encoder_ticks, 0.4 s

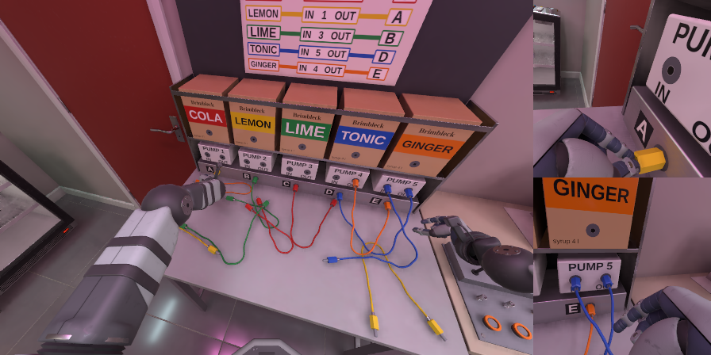R joints 139 112 65 137 75 30 -3, 406 -412 193, 52 37 -77, 57 -82 0, 17, tips 13 19 105, 13 59 105, 6 36 62, -8 34 56. L joints 93 -2 11 51 30 16 90, 748 231 43, 80 -28 -53, -24 -96 15, 0, tips 13 -37 102, 13 -50 107, 6 -38 53, -8 -36 48. Torso joints 814. Base. Head 0 45. Camera 129 1 650, 71 0 -71, 0 -100 0
3627,3321,2786,3606,2899,2384,2013,17,13,19,105,13,59,105,6,36,62,-8,34,56,3105,2025,2172,2624,2386,2233,3068,0,13,-37,102,13,-50,107,6,-38,53,-8,-36,48,814,0,0,2048,2049,2560

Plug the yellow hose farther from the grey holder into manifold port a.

3627,3324,2790,3609,2903,2382,2014,17,13,19,105,13,59,105,6,36,62,-8,34,56,3119,2040,2168,2665,2362,2267,3072,22,12,-14,104,13,-63,104,6,-37,63,-8,-33,56,814,0,0,2047,2049,2560
